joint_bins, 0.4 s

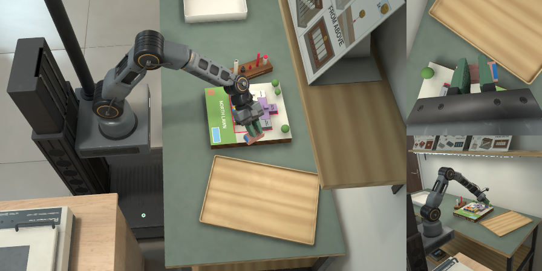R joints 3 29 101 -63 43 -75, 586 -142 153, 34 -62 -71, -88 -47 -1, 17. Torso joints 454. Base. Camera 378 -943 1485, 1 51 -86, 100 -6 -2

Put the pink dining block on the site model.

99 138 113 161 185 166 1 128 128 128 128
